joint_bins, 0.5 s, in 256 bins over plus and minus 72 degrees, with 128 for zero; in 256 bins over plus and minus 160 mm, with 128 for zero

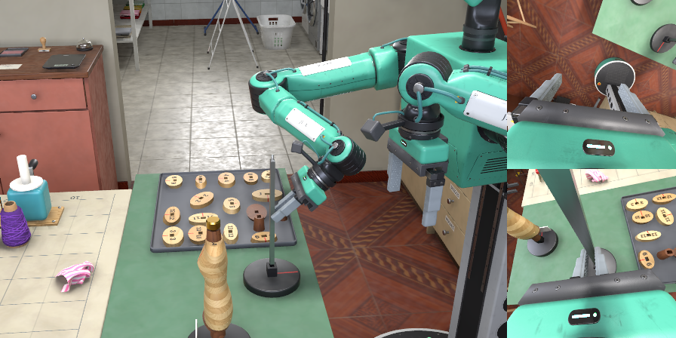R joints 81 10 -98 113 34 -104 110, 545 40 1008, 73 -12 -67, -15 -99 0, 13. L joints 149 75 -126 117 112 -103 40, 431 417 1227, 0 0 -100, 0 -100 0, 110. Torso joints 690. Base. Camera 906 1199 1714, -23 -87 -44, -97 26 -1

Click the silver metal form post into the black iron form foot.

126 128 127 127 126 129 128 1 128 128 128 128 128 128 128 255 128 128 128 128
